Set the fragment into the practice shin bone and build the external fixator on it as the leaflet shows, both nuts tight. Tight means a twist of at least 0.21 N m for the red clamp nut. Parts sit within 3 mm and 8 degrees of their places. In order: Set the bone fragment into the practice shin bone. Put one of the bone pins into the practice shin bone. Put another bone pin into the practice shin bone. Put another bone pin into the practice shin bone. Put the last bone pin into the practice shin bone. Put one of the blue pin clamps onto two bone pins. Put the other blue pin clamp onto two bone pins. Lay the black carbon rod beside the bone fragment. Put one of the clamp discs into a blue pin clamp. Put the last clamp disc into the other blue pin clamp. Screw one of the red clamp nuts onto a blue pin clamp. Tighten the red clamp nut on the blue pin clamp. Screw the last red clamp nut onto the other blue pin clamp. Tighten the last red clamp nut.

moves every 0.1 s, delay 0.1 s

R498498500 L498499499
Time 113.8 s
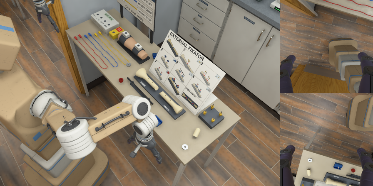C555 R506736344500600500418500557126t500426646i500574647e456659322 L367736536500600500582500443126t500575646i500426647e322663507

R498496500 L498496499
R498489499e501491501 L498489500e502491499
R498480499e501482500 L498481500e502483499
R499475499e502478501 L499475499e503478499
R499474500e502477502 L498474499e504478498
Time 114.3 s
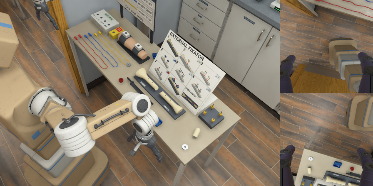C555 R506730344500600500418500557126t500426646i500574647e456655322 L367730536500600500582500443126t500575646i500426647e322659506

R499476500e502479501 L499477500e503479499
R498483500e503483499 L498485500e501483501
R498491500
L498498499
hold
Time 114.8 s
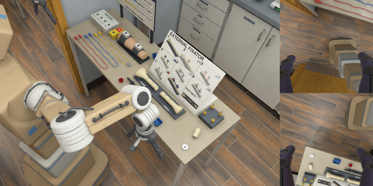C555 R506722344500600500418500557126t500426646i500574647e457646322 L367722536500600500582500443126t500575646i500426647e322649506

hold
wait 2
R498500499
R497504499501502501500
R495510499503503502500
R493517499505504503500
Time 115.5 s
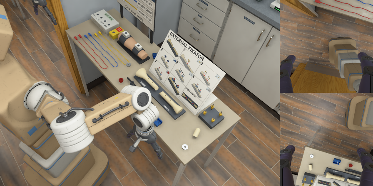C555 R506723344499600501419498558126t500426646i500574647e457648321 L367722536500600500582500443126t500575646i500426647e322649506

R490523500506506504500e506522486
R488529504507506506500e509529485
R487533509507506507500e511532487
R486536516507506508500e513535490
R484537523507504509500e515538493
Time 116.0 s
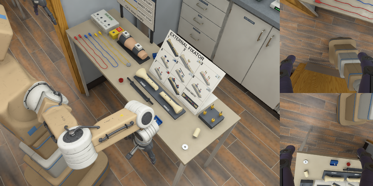C555 R501737346490599512425484565126t500426646i500574647e460659314 L367722536500600500582500443126t500575646i500426647e322649506

R482538530507502510500e518541498
R482535536506500509500e521540505
R482532542505499508500e522539509
R483527546504497507500e524534515
R484521548502494505500e527530524
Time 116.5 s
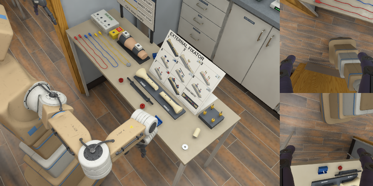C555 R491759366473593524432463564126t500426646i500574647e472684316 L367722536500600500582500443126t500575646i500426647e322649506

R486514547500493503500e528523529
R489507545499492500500e527513532
R493502540498492497500e523505534
R497497533496493495500e520500532
R501493527495493493500e517495532
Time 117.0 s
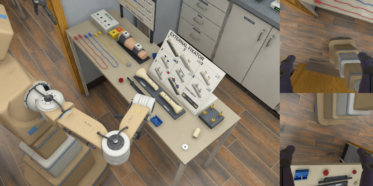C555 R486765388468593519425463555126t500426646i500574647e483690329 L367722536500600500582500443126t500575646i500426647e322649506

R506490523495494490500e515485531 Le503500499
R509487517495496489500e510479526
R513483513494497487500e508475525
R514483509494498488500e506477522
R513485505495499489500e503479517
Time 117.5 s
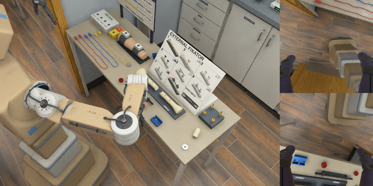C555 R491760399485599506415484550126t500426646i500574647e490680346 L367722536500600500582500443126t500575646i500426647e322649506

R511485503497499491500e501482513
R510487501497500492500e500484510
R507490500498501494500e500489508
R503493500499500496500e500493506
R500496500e500495504
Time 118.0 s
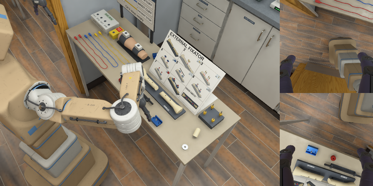C555 R498754400499600500414499551126t500426646i500574647e490674349 L367722536500600500582500443126t500575646i500426647e322649506

hold
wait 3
R498498499
R497497499
hold
hold
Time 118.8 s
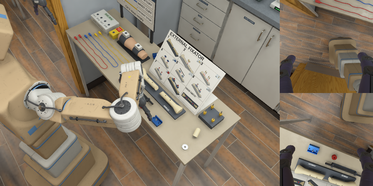C555 R498753400500600500414500550126t500426646i500574647e489673349 L367722536500600500582500443126t500575646i500426647e322649506

hold
B502498500
B507493500
B513486500
B519479500
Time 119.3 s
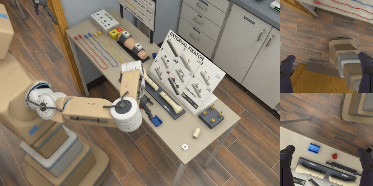C555 R500753401500600500414500550126t500426646i500574647e491673350 L369722537500600500582500443126t500575646i500426647e324649507

B525473500
B531468500
B535464500
B539460500
B541457500
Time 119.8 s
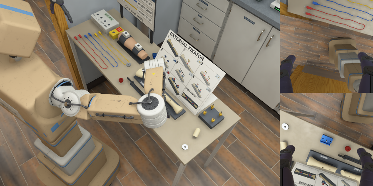C555 R523753404500600500414500550126t500426646i500574647e512673353 L392722540500600500582500443126t500575646i500426647e345649510

B542456499
B543455499
R498498499 B541456500
B538460500
B536463500
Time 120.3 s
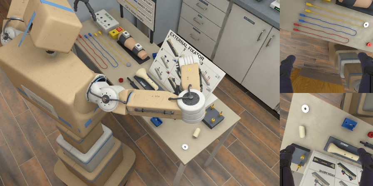C555 R555754409500600500414500550126t500426646i500574647e544673358 L425722545500600500582500443126t500575646i500426647e376649515

B531467500
B526473500
B521479500
B514485500
B507492500
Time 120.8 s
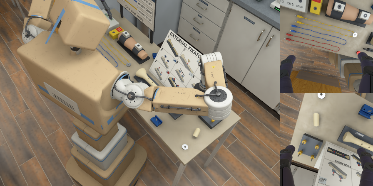C555 R576753412500600500414500550126t500426646i500574647e566673361 L445722549500600500582500443126t500575646i500426647e398649519

hold
hold
hold
hold
hold
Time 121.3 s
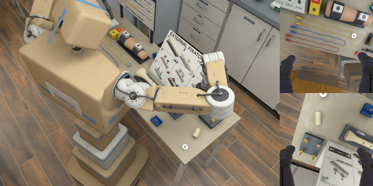C555 R577753412500600500414500550126t500426646i500574647e569673361 L446722549500600500582500443126t500575646i500426647e401649519

hold
hold
Rt500501500i500499500
R498500499t500512500i500488500 L497499498
R499502498 L496499495
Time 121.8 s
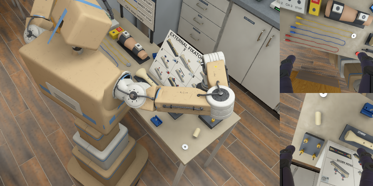C555 R577753412500600500414500550126t500427646i500573647e569673361 L446722549500600500582500443126t500575646i500426647e401649519

R499505496t500511499i500489499 L493499492e493495499
R498508494t500507499i500490499 L491499490e489493498
R498511492t500506500i500489500 L489499486e487493498
R498514490t500505500i500488500 L487499484e484493497
R499517489t500506500i500488500 L486499482e483492496
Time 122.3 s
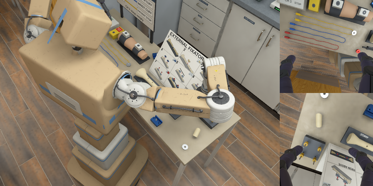C555 R577759409500600500414500550091t500444646i500552647e569677359 L442722543500600500582500443126t500575646i500426647e393645518

R499520488t500507500i500488500 L484499480e482492495
R499521487t500508500i500488500 L483499479e482495497
R499521487t500508500i500488500 L483499479e482498499
R499522487t500508500i500488500 L483499478
R499523487t500508500i500495500e499514492 L483500478
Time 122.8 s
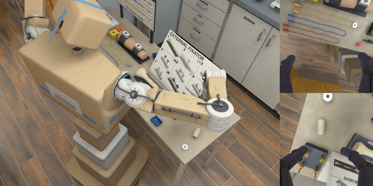C555 R577770403500600500414500550065t500454646i500536647e568682355 L435722533500600501582500443126t500575646i500426647e384643516

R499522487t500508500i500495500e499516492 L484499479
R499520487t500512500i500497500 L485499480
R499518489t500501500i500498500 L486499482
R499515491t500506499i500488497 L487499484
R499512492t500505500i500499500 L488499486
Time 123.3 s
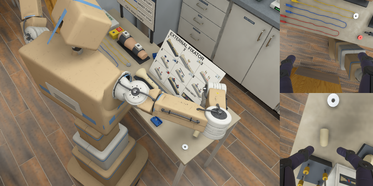C555 R577782397500600500414500550048t500465646i500529647e567689351 L428722522500600500582500443126t500575646i500426647e375643515

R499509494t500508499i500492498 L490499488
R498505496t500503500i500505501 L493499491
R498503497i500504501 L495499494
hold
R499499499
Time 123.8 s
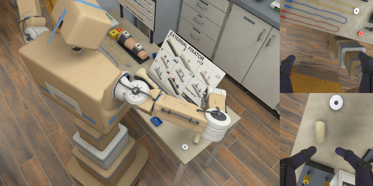C555 R577787394500600500414500550039t500471645i500527646e566690349 L425722517500600500582500443126t500575646i500426647e370643515

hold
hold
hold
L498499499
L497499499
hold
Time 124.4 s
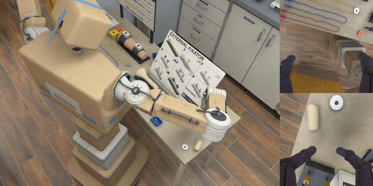C555 R578787394500600500414500550040t500471646i500528647e566690349 L424722517500600500582500443126t500575646i500426647e370643515

hold
hold
R498499492
R498501482
R498502470
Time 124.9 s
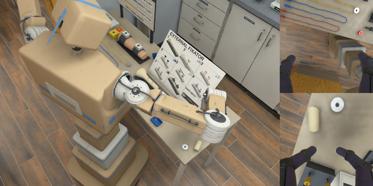C555 R577787391500600500414500550040t500471646i500528647e564692346 L424722517500600500582500443126t500575646i500426647e370643515

R498503461e481508469
R498502465e482504473
R498501475e488501484
R498499488e495500493
R499498497
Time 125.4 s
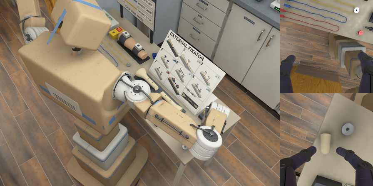C555 R577789376500600500414500550040t500471646i500528647e557694334 L424722517500600500582500443126t500575646i500426647e370643515

hold
hold
R499501499
R499505500
R499509500
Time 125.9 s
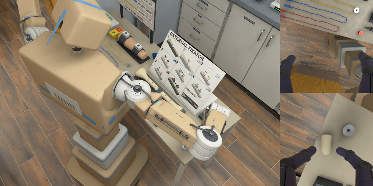C555 R577790376500600500414500550040t500471646i500528647e557694335 L424722517500600500582500443126t500575646i500426647e370643515

R499513500500500499500
R499515500
R499514499
R499510500
R498506500t500504501i500495500
